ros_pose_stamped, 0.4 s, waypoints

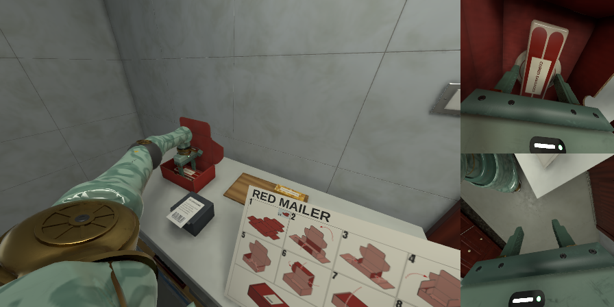R 365 -288 1079, -1 0 -100, 100 1 -1, 58. L 414 723 835, 0 -1 -100, -95 -30 0, 71. Base. Head 50 30. Camera 152 69 1332, 56 66 -50, 76 -65 0
right_pose: {position: {x: 0.3655, y: -0.2883, z: 1.0789}, orientation: {x: -0.705, y: -0.709, z: 0.004, w: 0.002}}
right_gripper: {position: 0.0584}
left_pose: {position: {x: 0.4137, y: 0.7228, z: 0.8346}, orientation: {x: 0.807, y: -0.591, z: 0.005, w: 0.002}}
left_gripper: {position: 0.0711}
base: {forward: 0.0000, left: 0.0000, turn_left: 0.000}
head: {pan: 0.867, tilt: 0.521}

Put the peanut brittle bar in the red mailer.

left_pose: {position: {x: 0.4144, y: 0.7229, z: 0.8411}, orientation: {x: 0.806, y: -0.591, z: 0.004, w: 0.002}}
base: {forward: 0.0001, left: -0.0002, turn_left: 0.000}
